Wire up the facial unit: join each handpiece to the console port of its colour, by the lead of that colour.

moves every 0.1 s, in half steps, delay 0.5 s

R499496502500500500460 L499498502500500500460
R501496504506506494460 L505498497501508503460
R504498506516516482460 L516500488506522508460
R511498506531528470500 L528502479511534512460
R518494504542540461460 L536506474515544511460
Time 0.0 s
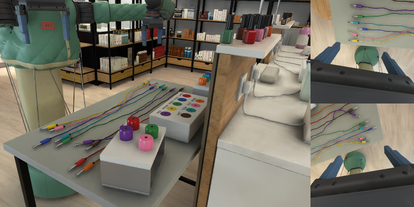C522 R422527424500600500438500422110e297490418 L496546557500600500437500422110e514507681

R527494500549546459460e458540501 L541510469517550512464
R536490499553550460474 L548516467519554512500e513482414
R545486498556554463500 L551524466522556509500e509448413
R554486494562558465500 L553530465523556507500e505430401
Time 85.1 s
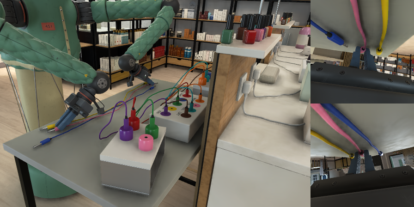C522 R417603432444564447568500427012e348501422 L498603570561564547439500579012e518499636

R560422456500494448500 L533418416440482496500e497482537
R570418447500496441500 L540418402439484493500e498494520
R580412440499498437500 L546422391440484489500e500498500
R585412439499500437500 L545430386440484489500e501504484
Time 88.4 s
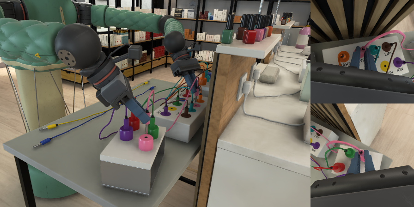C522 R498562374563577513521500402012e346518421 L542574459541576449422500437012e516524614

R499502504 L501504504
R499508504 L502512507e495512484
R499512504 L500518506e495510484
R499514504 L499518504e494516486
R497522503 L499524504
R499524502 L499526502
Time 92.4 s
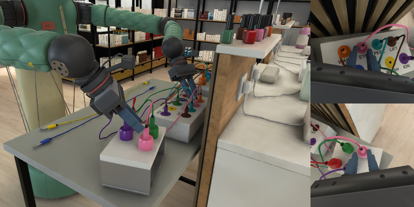C522 R492563373563577513521500402024e341517419 L539576464541576449422500437024e516524619

R426496539487478542500e522484503 L459478588545536525500e502470507
R418510541483474547500e517466505 L457488595546538521500e501476504
R412526545478472550500e511458506 L454500603549538518500
R409530548475472551500e509468505 L453506609550536514500
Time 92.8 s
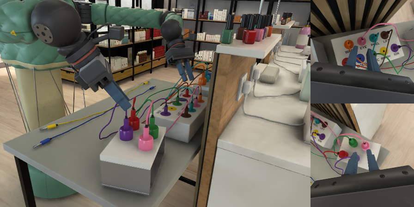C522 R481552376550586514528500404024e336509418 L532563476525587457413500450024e518516626

R406544552473472550500e508484502 L451518613551536510500
R408552550470472549500e508488502 L454526611551536506500
R404560551466472548500e504492501 L451538614554538503500
R406566552464472545500e504496501 L451548614553538498500
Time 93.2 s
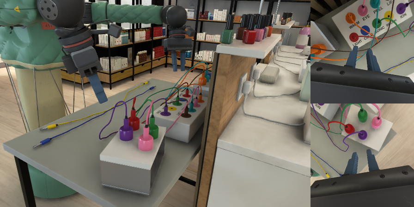C522 R465554383520598509544499410024e332500418 L524561493506598481404500473024e519508631

R408568550463472543500e510500501 L453554609552538496500e495464477
R411572549461472542500e516506501 L454564605553538492500e487420456
R416572545463474536500e522510503 L458566598552538489500e485426441
R426570539465476531500 L463568589549536486500e487472435
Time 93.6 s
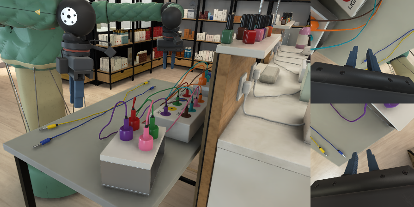C522 R445566394485598487562499421024e327495418 L514568518501598518400501500024e519505635

R440562535469480526500 L470566574545534485500e492508434
R453554529472484521500 L477560560538530485500e494522439
R468542521481490513500 L485546541526522490500e494524448
R486526510494496506500 L492530518510510495500
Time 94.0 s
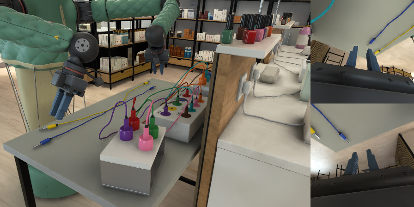C522 R426581404463582455577499436024e326495418 L504581540517584551404501529024e517492630

R496512505 L496514505
hold
R499498504
hold
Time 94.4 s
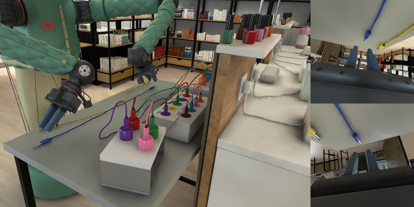C522 R415594409459565436584500446024e329497418 L499594553537565566413499550024e515494619

hold
hold
hold
R502498501
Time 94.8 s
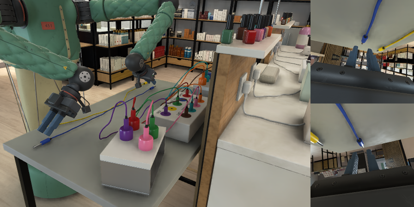C522 R415596410459564436584500446024e330498418 L498596553539564566414500551024e515495618

hold
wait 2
R497508501498500499500 L499512504
R497520503 L497524503502500501500
R499526504 L497528501
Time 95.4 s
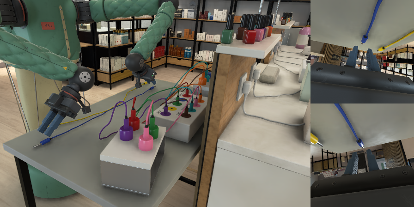C522 R415596409459564436584501446024e330499418 L498596553539564566414500551024e515495618

R499524502500498500500 L499524502
R499516502 L499518502
R499506502 L499510504
R499502502 L499504504
hold
